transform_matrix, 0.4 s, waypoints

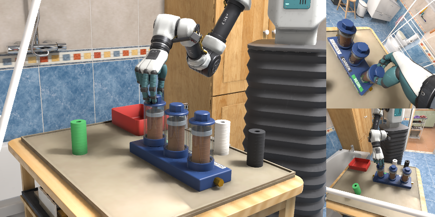R 499 -340 990, -1 0 -100, 100 -7 -1, 32, tips 15 23 125, 24 69 125, 6 70 125, -10 41 57, -21 40 52. Base. Camera 1510 112 1244, -89 -38 -25, -39 92 0
matrix: 0.073 0.997 -0.009 0.499 0.997 -0.073 -0.004 -0.340 -0.004 -0.009 -1.000 0.990; gripper: 0.032; thumb: 0.015 0.023 0.125; index: 0.024 0.069 0.125; middle: 0.006 0.070 0.125; ring: -0.010 0.041 0.057; little: -0.021 0.040 0.052
base: 0.000 0.000 0.000

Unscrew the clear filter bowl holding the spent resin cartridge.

matrix: -0.729 0.685 -0.006 0.498 0.685 0.729 0.001 -0.340 0.005 -0.003 -1.000 0.990; gripper: 0.016; thumb: 0.014 0.037 0.122; index: 0.023 0.063 0.124; middle: 0.006 0.064 0.123; ring: -0.010 0.043 0.057; little: -0.021 0.041 0.051
